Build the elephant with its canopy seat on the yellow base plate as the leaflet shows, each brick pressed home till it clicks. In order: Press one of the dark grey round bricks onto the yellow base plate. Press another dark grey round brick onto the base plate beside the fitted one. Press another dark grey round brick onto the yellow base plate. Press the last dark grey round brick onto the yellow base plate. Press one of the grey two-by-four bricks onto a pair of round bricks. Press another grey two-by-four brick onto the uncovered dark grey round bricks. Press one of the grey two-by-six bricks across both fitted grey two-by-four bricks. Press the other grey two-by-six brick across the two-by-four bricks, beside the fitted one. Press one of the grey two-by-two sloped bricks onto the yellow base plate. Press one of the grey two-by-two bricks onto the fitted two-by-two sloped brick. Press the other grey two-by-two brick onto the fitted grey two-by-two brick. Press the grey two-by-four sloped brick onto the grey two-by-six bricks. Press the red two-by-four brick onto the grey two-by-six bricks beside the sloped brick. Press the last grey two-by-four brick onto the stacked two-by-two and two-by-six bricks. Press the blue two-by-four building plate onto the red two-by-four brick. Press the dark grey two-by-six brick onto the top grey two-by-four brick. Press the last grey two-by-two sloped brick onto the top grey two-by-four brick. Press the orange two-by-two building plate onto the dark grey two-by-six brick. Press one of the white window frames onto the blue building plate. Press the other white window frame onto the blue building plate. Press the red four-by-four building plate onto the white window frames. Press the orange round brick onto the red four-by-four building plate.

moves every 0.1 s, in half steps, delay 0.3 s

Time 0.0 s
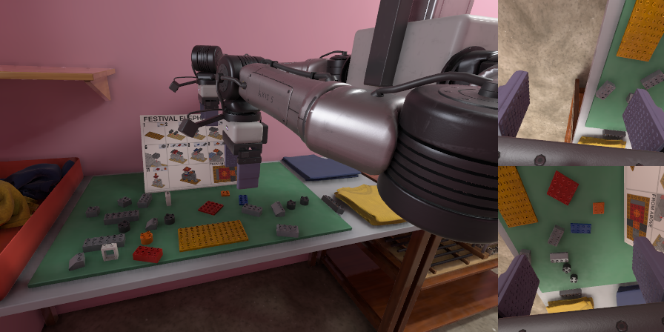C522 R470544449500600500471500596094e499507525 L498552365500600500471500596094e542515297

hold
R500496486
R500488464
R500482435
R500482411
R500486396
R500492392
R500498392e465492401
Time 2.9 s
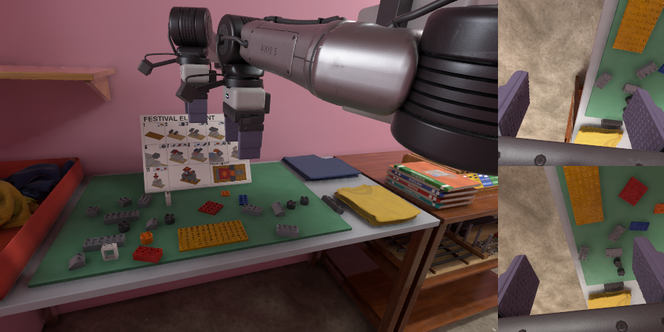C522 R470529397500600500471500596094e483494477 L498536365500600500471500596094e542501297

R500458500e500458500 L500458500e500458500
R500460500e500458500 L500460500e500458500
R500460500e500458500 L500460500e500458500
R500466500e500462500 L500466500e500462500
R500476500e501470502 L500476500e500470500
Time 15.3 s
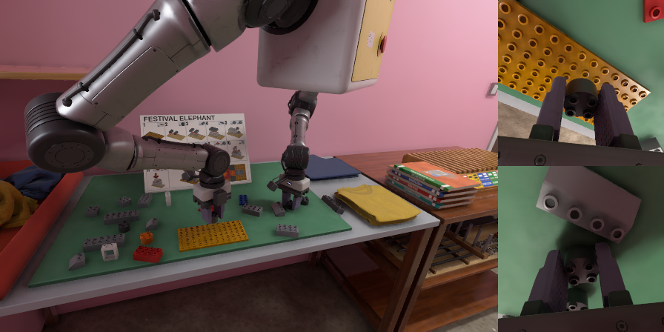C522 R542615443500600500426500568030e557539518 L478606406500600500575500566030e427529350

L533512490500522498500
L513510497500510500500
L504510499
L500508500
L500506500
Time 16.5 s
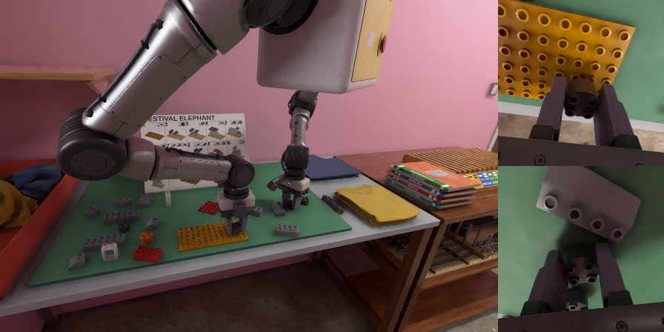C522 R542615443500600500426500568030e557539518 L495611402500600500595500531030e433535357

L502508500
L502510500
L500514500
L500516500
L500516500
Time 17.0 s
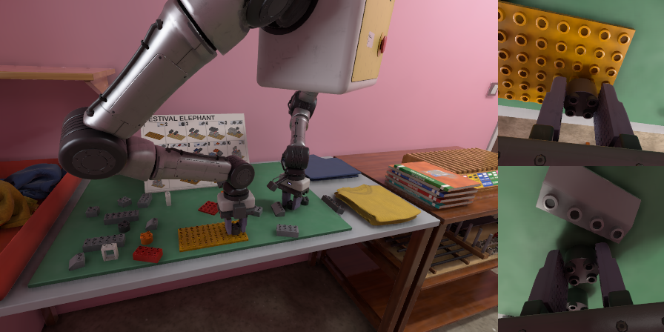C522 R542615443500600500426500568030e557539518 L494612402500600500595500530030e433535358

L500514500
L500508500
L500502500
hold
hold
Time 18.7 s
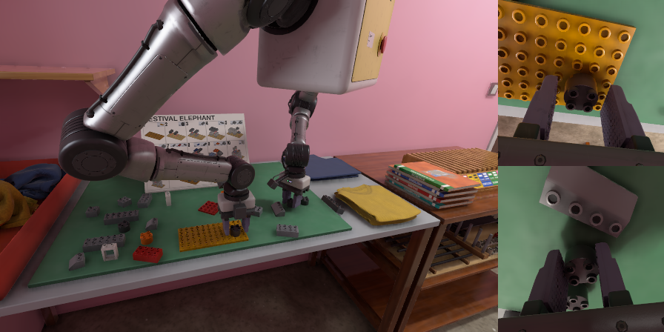C522 R542612443500600500426500568030e557538518 L495611402500600500595500530045e433536358

R423478447500456500500 L394482500500476500500
R412486441500448500500e380500451 L381486502500474500500e463440452
R412490441500448500500e378492446 L381488502500474500500e468440457
R414494441500448500500 L381492504500472500500e475448462
R414496441500448500500 L383496504500472500500e481456465
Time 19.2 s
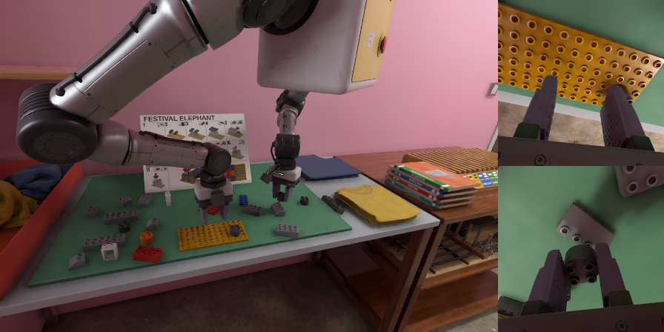C522 R532604437500600500414500551030e544538515 L479604403500600500591500542045e424525351

R412500441500448500500 L381500504500472502500e485462472
R414504443500448500500 L381504504500474502500e488468479
R421506447498452500500 L383508504500474500500e490474488
R430510451498458500500 L385510503500474500500e491480494
R448510465500470500500 L391512502500476500500e494488501
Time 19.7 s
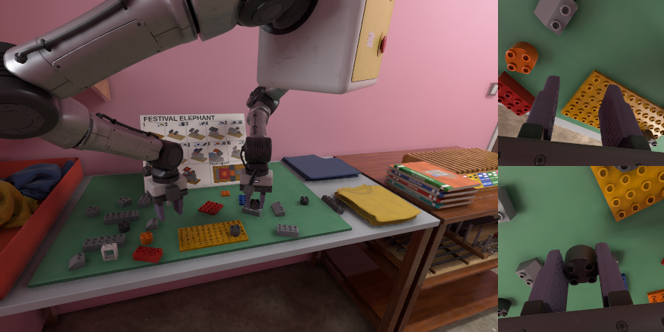C522 R506603419500600501400500500030e515534499 L444602403500600500576500565041e418512341

R468510479500482502500 L405514503500478500500e497494505
R488508491500490502500 L432512504502484502500
R498508500 L458510504502490502500
R502508500500500500500 L482508500
R500506500
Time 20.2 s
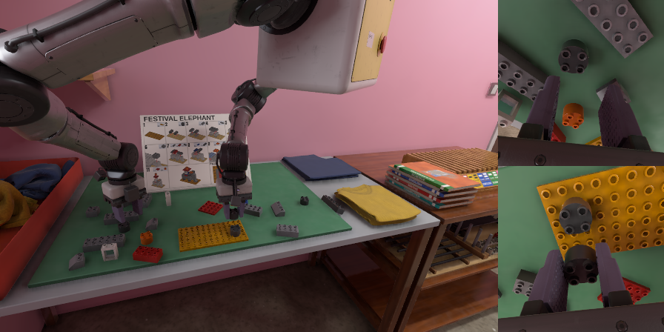C522 R492605410500600500404500471030e501530486 L416605404501600500560500580041e416508340

R500504500 L500500500
hold
hold
hold
R498508502 L500514500
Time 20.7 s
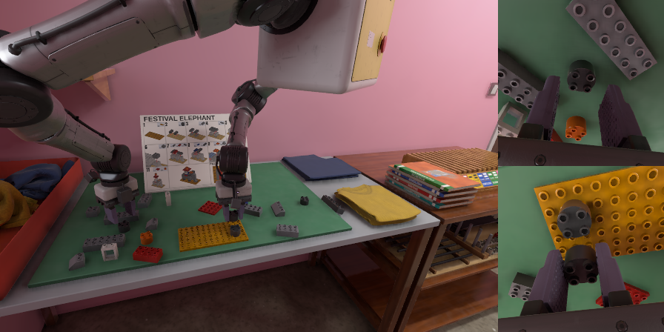C522 R492606410500600500404500471030e501530485 L413606404500600500558500582041e416508341

R498516502 L502528500
R500526498 L502536500
R503530496 L502534500500498500500
R503524496 L500528500
R500516500 L500520500500500500460
R500514500
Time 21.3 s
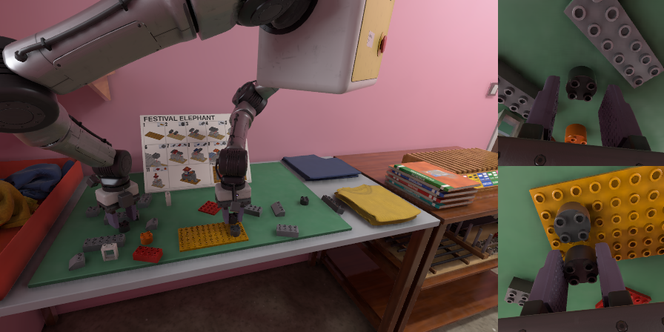C522 R492610410500600500404500471030e502532484 L413611404500600500558500581041e417511342

R500516500
R500518500
hold
R500508500
R500502500
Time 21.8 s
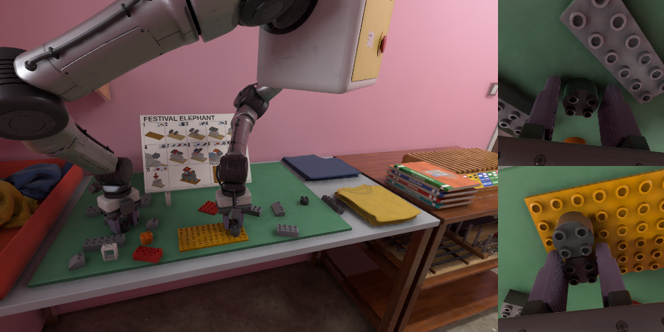C522 R492614409500600500404500471031e503534483 L413615404500600500558500582035e418514344

hold
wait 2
R500502500500500500515
hold
hold
R500500500
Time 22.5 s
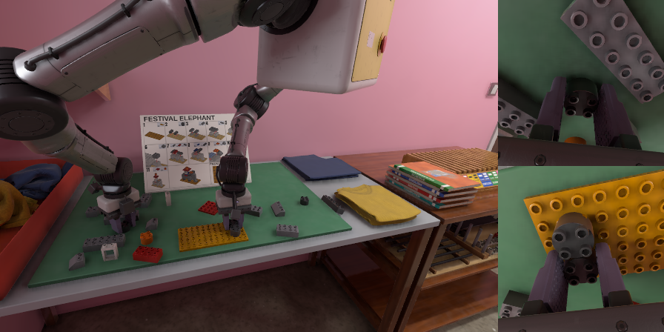C522 R492614409500600500404500471030e503534483 L413615404500600500558500582030e418514344

hold
hold
R500486500 L500488500
R500464500 L500466500
R507454506500506500500 L508454500500502500500e487470485
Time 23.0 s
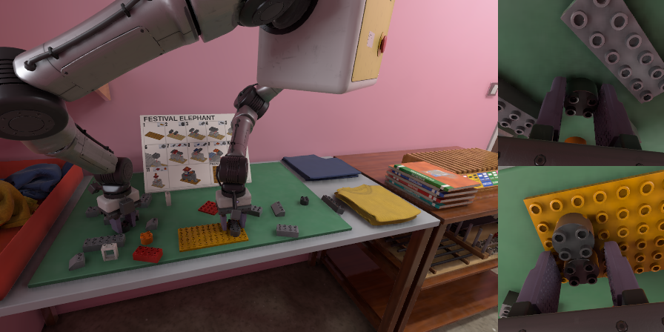C522 R492614409500600500404500471045e504534483 L413615404500600500558500582030e418514344

R523462517500520500500 L527458499500508500500
R546474532500536500500 L559468502500518500500
R569482543500552500500 L590476500498526498500
R579488551500562498500 L606484501498530498500
R579490553500564498500 L610490500500532500500
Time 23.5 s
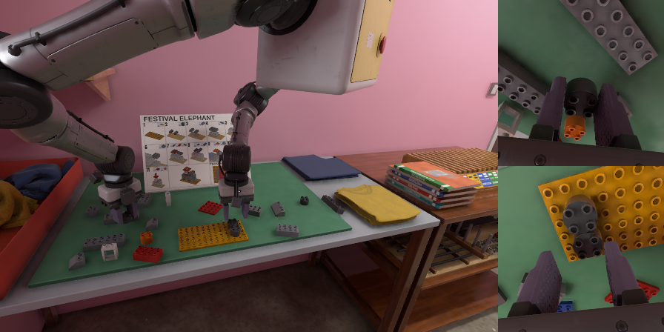C522 R495605412499600500402499480045e503532487 L416606404499600500561500579030e416509341

R579492553500564500500e588520557 L612496501500534500500e507518518
R579494551500564500500 L613504499500534500500e509524526
R579498551500564500500 L610512502500532500500e512534533
R579500553500564500500 L610518500500532500500e517544536
R581502552500564500500 L608520500500532498500e521546539
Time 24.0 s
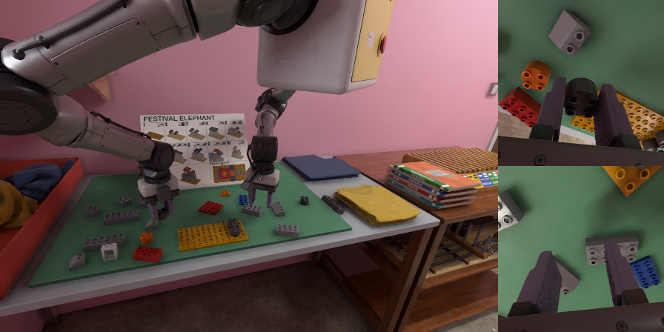C522 R515602425500600500406500535045e523538503 L444603404500600500581500559030e417511341

R579504551500564500500 L598520500500530498500e524544540
R579508551500564500500 L576518499500524500500
R577510553500562498500 L553516501500516500500
R575512550500560498500 L529512500
R568512547502556500500 L508510500500502500500
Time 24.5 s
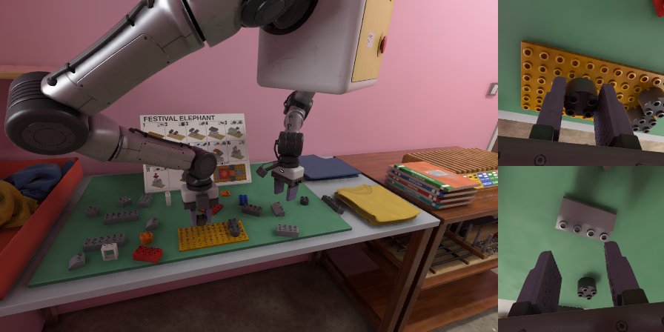C522 R536602439500600500442500581045e552540516 L472608404500600500594500534030e422521351

R556512536502546500500e574472517 L500508500
R538510524500532500500 L500508500
R520508514500516500500
R507504506500506500500
hold
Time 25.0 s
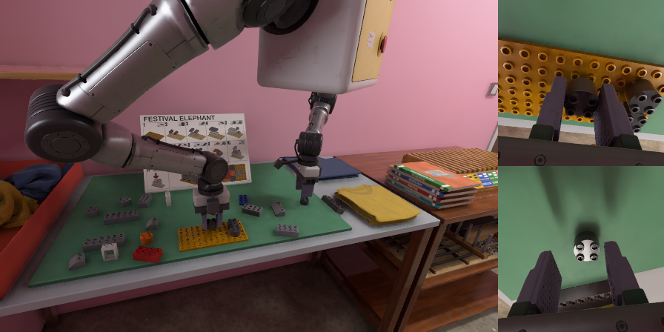C522 R554605450500600500487500599045e580533522 L477611405500600500596500529030e425526354

L498500500
hold
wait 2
R500514500500510500500 L502502500
R500528500500518500500 L502502502
R502536498500514500500 L502504502
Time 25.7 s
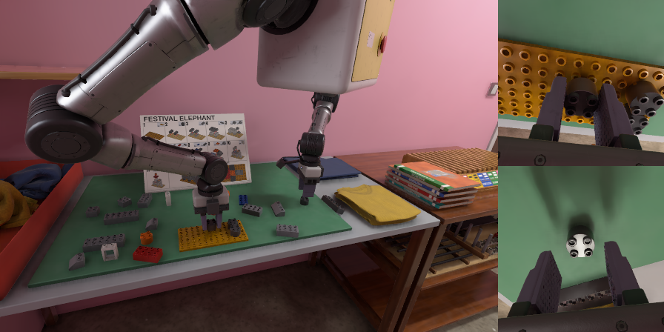C522 R556606452500600500492500600045e583532523 L477611404500600500596500529030e425526354

R500534500 L500506500
R500528500 L500508500
R498518500500500500460 L500510500
R500510500500500500460 L500512500
R500502500500500500460 L500516500
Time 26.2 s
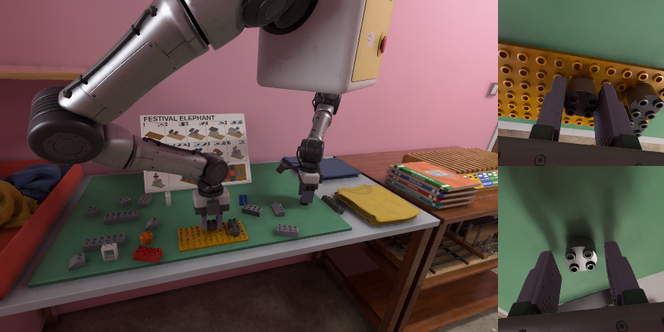C522 R556613452500600500501500600045e584534521 L477612405500600500596500529030e425527354

R502500500500500500460 L500518500
R500500500500500500465 L500514500
L500508500
L500504500
L500502500
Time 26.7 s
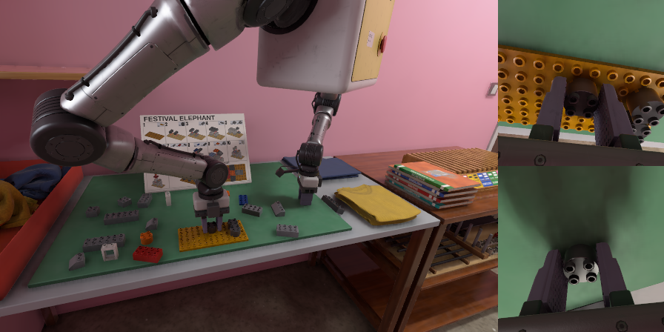C522 R555615451500600500501500600031e584535520 L477614405500600500596500529030e426528355

hold
hold
L500502500500500500515
hold
hold
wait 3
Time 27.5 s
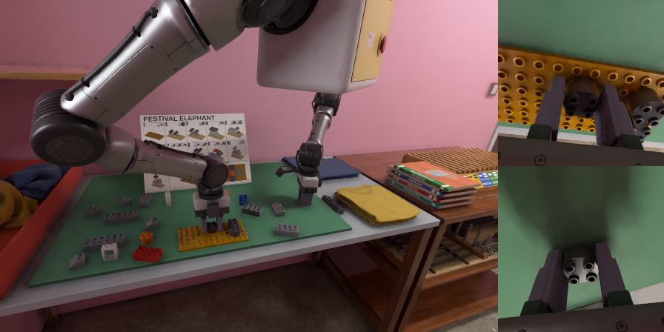C522 R555615451500600500501500600030e584535520 L477614405500600500596500529037e426528354

R500490500 L500486500
R500470500 L500464500e485482501
R491462494500494500500 L489454506
R473468482500480500500e465506501 L472464517500502500500
R450474465500466500500e433522490 L447476530498506500494
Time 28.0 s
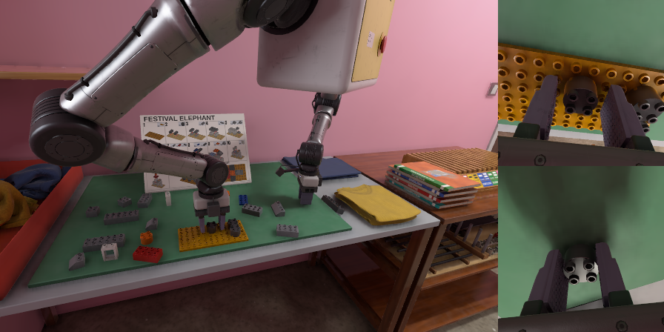C522 R556614451500600500501500600030e584535520 L477612405500600500596500529045e426528354

R429472449500452500500e406532481 L424480543498508500500
R416474442500444500500e390536471 L409480553500508500500
R414480439500440500500e381530465 L407482554500508500500
R416486440500440500500e377522460 L407488554500508500500
R416490442500442500500e379512454 L409490557500510500500
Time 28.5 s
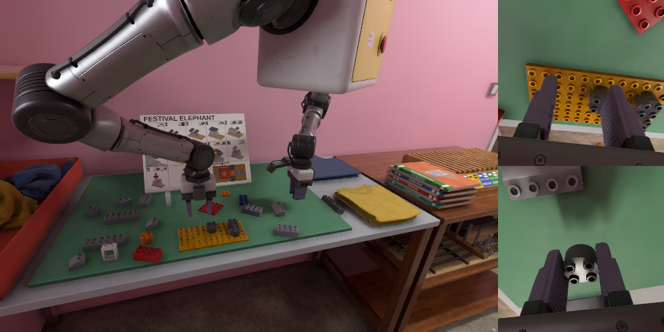C522 R544605443500600500473500596030e572538519 L465604412500600500597500525042e420519357

R416492442500442500500e381504451 L409492557502510500500
R416494442500442500500e386496448 L407494554502508500500
R416496440498442500500e391488445 L407498552500508500500
R416498440498442500500 L409504555500508500500
R416498442500440500500 L413512554500508502500
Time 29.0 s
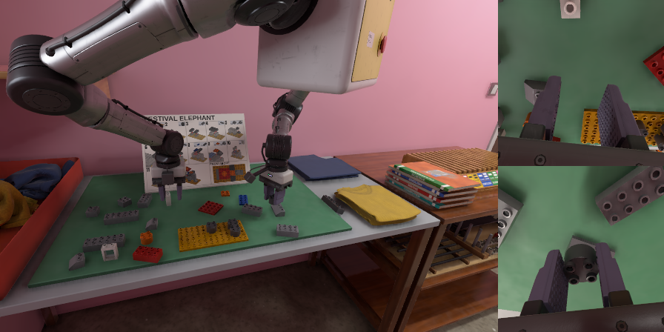C522 R524602429500600501431500572030e540543508 L443601425500600500598500518039e415508364

R416500440500440500500 L421520547500508502500
R416504440500442500500 L440524535500506500500
R416506442500442500500 L461522522500504500500
R420508443498444502500 L480516510
R427510446498448502500
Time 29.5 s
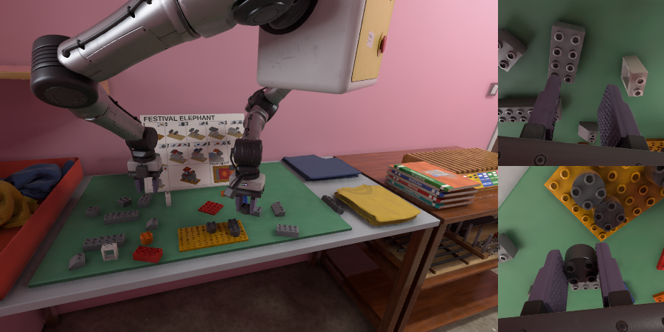C522 R500602412500600500402500521030e514538492 L417604440500600500600500510039e416507374

R441510457500456500500 L498502502
R459506471500470500500
R477506485500484500500
R493508496 L502500500
R500508500
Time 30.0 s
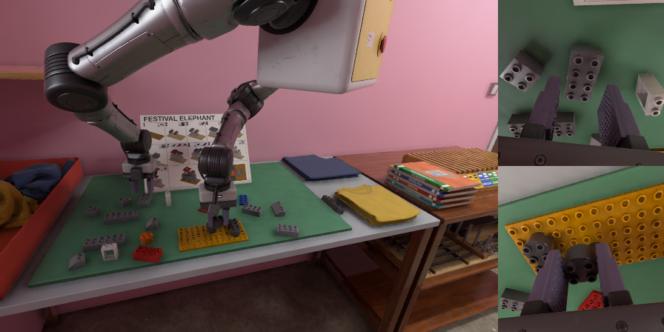C522 R481604398500600500403500475030e498531475 L413606442500600499600500509039e418510378

R502508500e496498497
hold
hold
hold
hold
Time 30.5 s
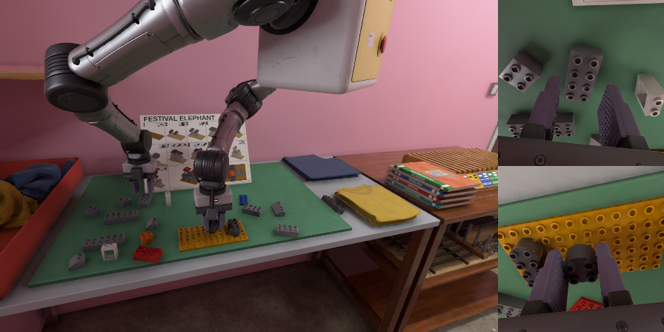C522 R479606397500600500404500471030e497531471 L413606442500600500600500509039e418510378

R498508498500498500500 L500510500
R499518496 L500520500
R501526496e518522491 L502524500
R502530500e529532496 L502522500
R501526504e525526499 L502516502
R500516502 L500512500502502500461
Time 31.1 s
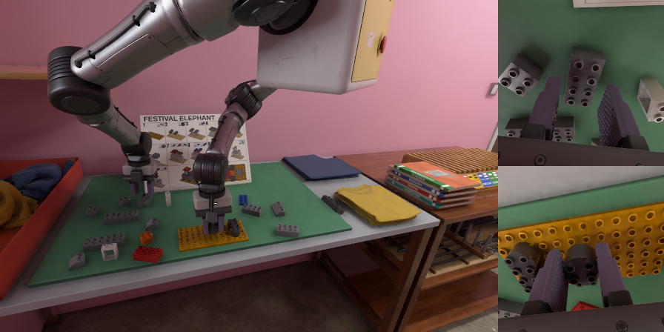C522 R479608397500600500404500471030e497531470 L413608442500600500600500509039e419512378

R498512500
R498516500 L498502498500500500500
R500518500 L500502500
hold
R500508500
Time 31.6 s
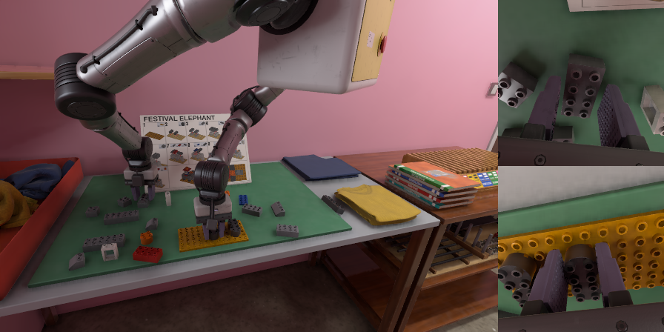C522 R479613397501600500404501471030e501536469 L414612442500600500600500508039e421514379

R500504500 L498502498
R498502500
hold
hold
R500502500500500502515
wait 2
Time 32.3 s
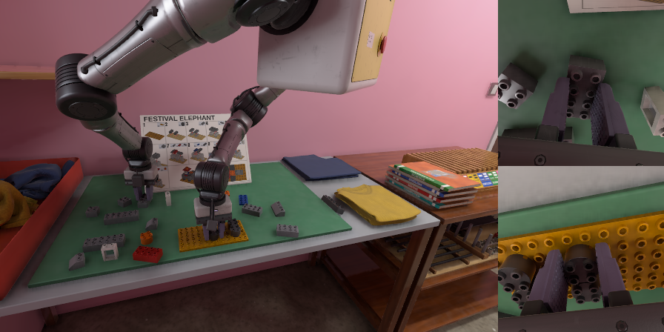C522 R479614397500600500404500471030e501536469 L414612443500600500600500508025e421514379

hold
hold
hold
R500486500 L500492498
R500464500 L500472498e487476495
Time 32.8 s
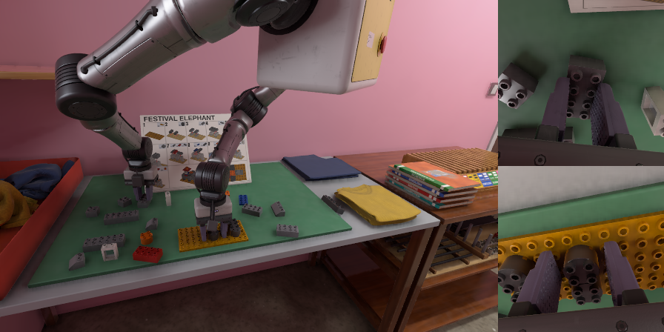C522 R479614397500600500404500471045e501536469 L413612442500600500600500508025e421514379

R506452509500504500500 L507458495e480466488
R519460528500514500500 L523458486500498500500e478468477
R540476553500528498526 L549460471500496500500
R564484577500540498500 L568454457500494500500
R573490591500548500500 L582460448500492500500
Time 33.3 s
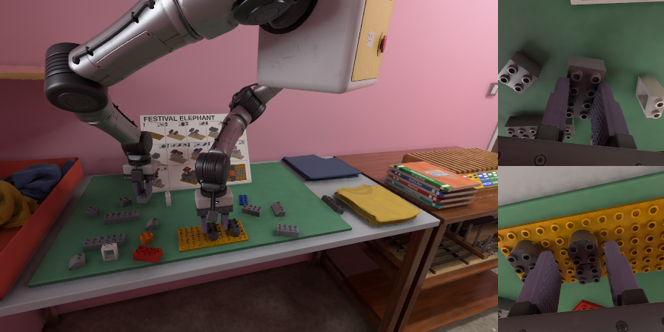C522 R480608397499600500404499471045e500534472 L414607442500600500600500508025e418510378

R576496597500552500500 L589478443498490498500e491490455
R575504593500550500500 L596496438498490498500e497504463
R570512586500546500500 L597504436498490500500
R556514567500536498500 L597508436500492500500
R537512547500524498500 L596508438500492500500
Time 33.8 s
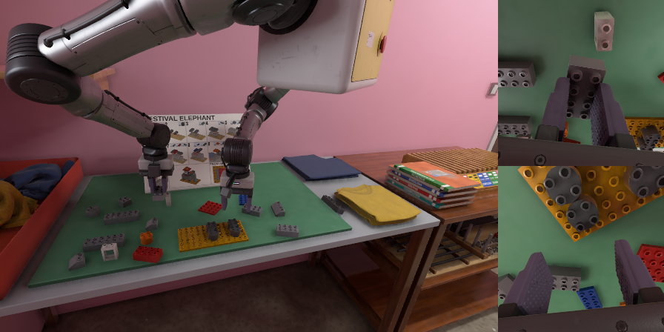C522 R497603420500600500401500512067e513536494 L434597429500600500599500515025e414504366

R517510524500514500500 L595510438500490500500e516536473
L595510438500490500500e519538475
L592510441500492498500e521540476
L583510446500492498500e525542479
L566510457498492500500
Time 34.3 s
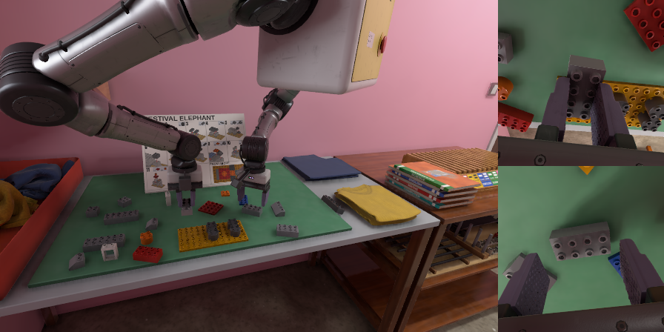C522 R507606433500600500407500536071e530538508 L460599413499600500597500524025e416511357

L547508469
L526506483500498500500
L509506494
L500508500
R500500502 L500508502
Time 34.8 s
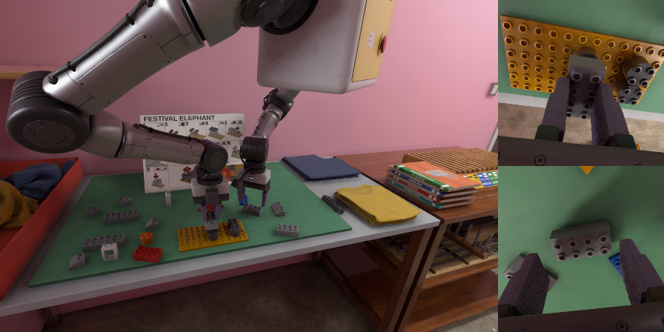C522 R507606433500600500407500536071e530538508 L477602402500600500596500529025e422521352

hold
L500502500
hold
hold
hold
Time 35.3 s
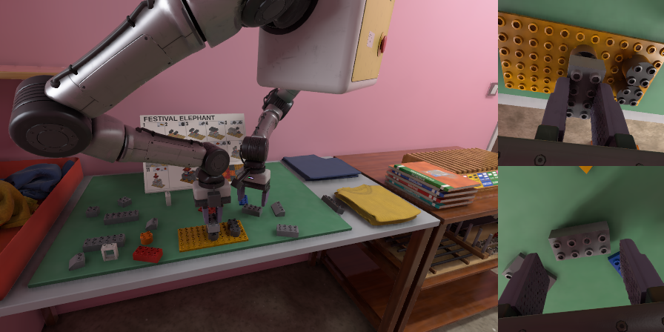C522 R507606433500600500407500536071e530538508 L478603401500600500596500530025e423523351

R500510500 L500504500500500500508
R500520500e497502495 L500508500
R500524498 L502510500
R500522500 L500510500
R502516500 L500520500
R500512500500500500460 L500528500
R500506500500500500460 L500528500
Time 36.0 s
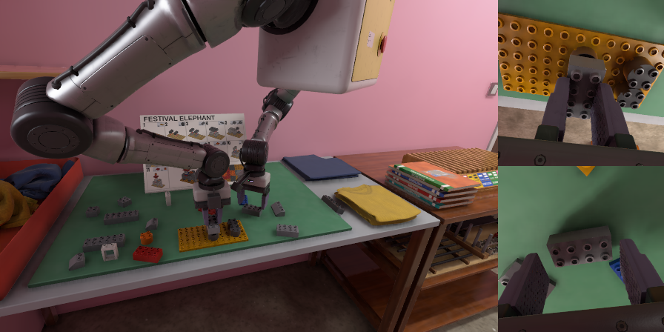C522 R507609433500600500407500536071e530538508 L478605401500600500596500530025e423523352

R504502501500500500460 L500526500
R504502503 L500516500
R504502503500500500460 L500504500
R502500500500500500460 L500502500
R500500500500500500490
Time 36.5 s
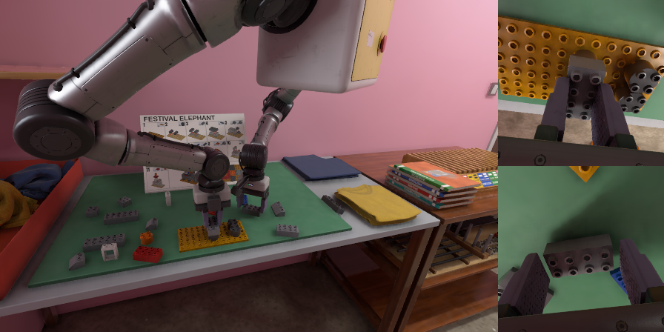C522 R507612433500600500407500536067e531539507 L478606401500600500596500530025e424524352

R500500500500500500490
R500500500500500500490
hold
hold
hold
hold
L500502500500500500510
L500502500500500500507
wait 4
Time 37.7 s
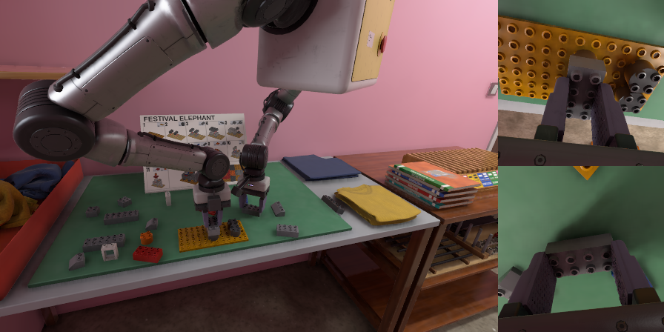C522 R507612433500600500407500536057e531539507 L478606401500600500596500530025e424524351

L500490500e495492505
L500470500e489484504
R500490500 L487462503
R500472500 L468472508
R495464495500506500500 L440482514500500500540
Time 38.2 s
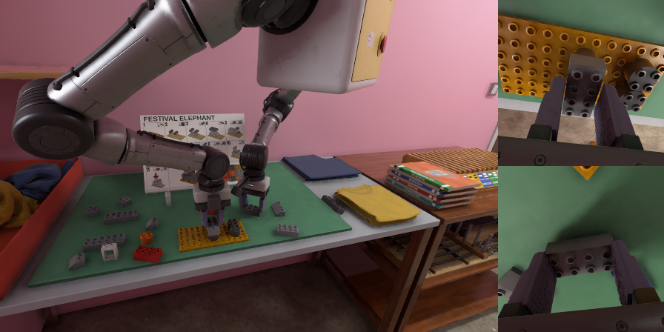C522 R507612433500600500407500536057e531539507 L478605401500600500596500530032e423524352

R489472483500518500500 L414488519500498500540
R481478465500530500500 L398490520500498500540e472444488
R476478450500542500500 L394494519500498500540
R473478445500550500500 L394498521500500500540
R473480443500554500500 L395504523500500500540
